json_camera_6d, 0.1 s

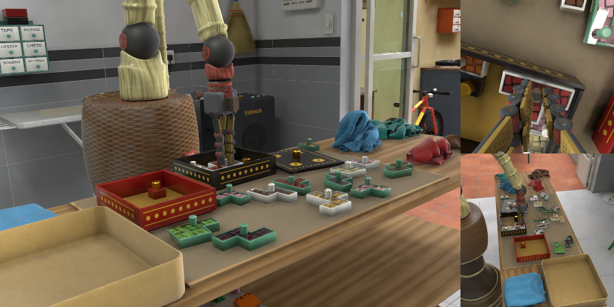R -18 10 1260, 4 97 25, -53 23 -82, 13. Base. Camera 398, -4 -97 -24
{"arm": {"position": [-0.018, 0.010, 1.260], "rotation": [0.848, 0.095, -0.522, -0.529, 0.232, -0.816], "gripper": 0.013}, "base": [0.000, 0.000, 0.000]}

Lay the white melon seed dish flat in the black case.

{"arm": {"position": [-0.018, 0.011, 1.261], "rotation": [0.843, 0.098, -0.529, -0.536, 0.232, -0.812], "gripper": 0.000}, "base": [0.000, 0.000, 0.000]}
